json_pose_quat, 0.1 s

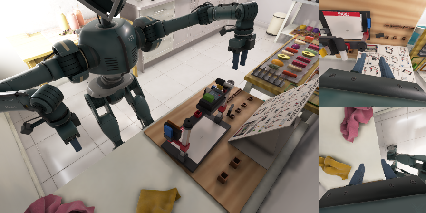R 350 -370 1017, 0 0 -100, -100 0 0, 48. L 542 329 1124, 20 1 -98, 13 99 4, 40. Base. Camera 803 -380 1544, -52 47 -71, 67 74 0
{"right": {"position": [0.350, -0.370, 1.017], "rotation": [0.000, 0.707, -0.707, 0.000], "gripper": 0.048}, "left": {"position": [0.542, 0.329, 1.124], "rotation": [0.101, 0.065, 0.993, 0.012], "gripper": 0.040}, "base": [0.000, 0.000, 0.000]}

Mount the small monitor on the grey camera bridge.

{"left": {"position": [0.542, 0.372, 1.088], "rotation": [0.079, 0.190, 0.979, 0.018]}}
